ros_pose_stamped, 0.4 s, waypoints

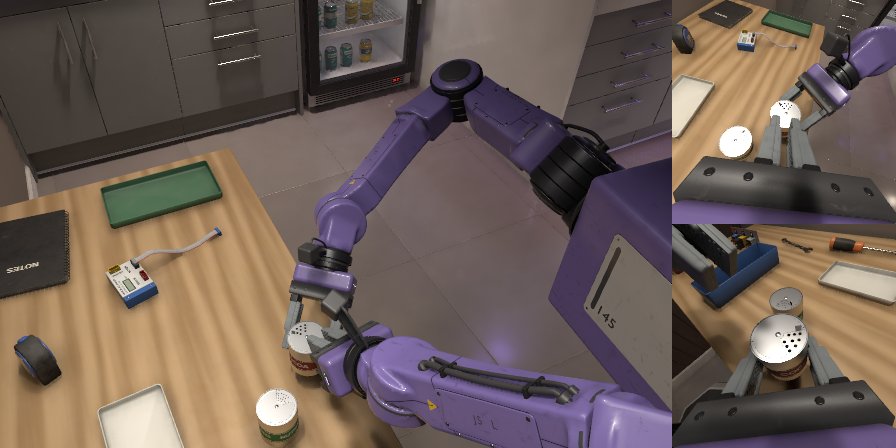R 487 -250 70, 49 67 -56, 80 -60 0, 58. L 484 -187 163, 18 -78 -60, -97 -23 0, 13. Camera 631 266 829, -25 -69 -68, -94 35 0
right_pose: {position: {x: 0.4871, y: -0.2499, z: 0.0702}, orientation: {x: -0.789, y: -0.396, z: -0.420, w: 0.213}}
right_gripper: {position: 0.0579}
left_pose: {position: {x: 0.4845, y: -0.1866, z: 0.1631}, orientation: {x: 0.702, y: -0.555, z: 0.350, w: 0.278}}
left_gripper: {position: 0.0132}

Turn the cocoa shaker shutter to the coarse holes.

right_pose: {position: {x: 0.5651, y: -0.2906, z: 0.0609}, orientation: {x: -0.826, y: -0.292, z: -0.455, w: 0.163}}
right_gripper: {position: 0.0479}
left_pose: {position: {x: 0.4743, y: -0.1443, z: 0.2190}, orientation: {x: 0.702, y: -0.555, z: 0.349, w: 0.278}}
left_gripper: {position: 0.0932}
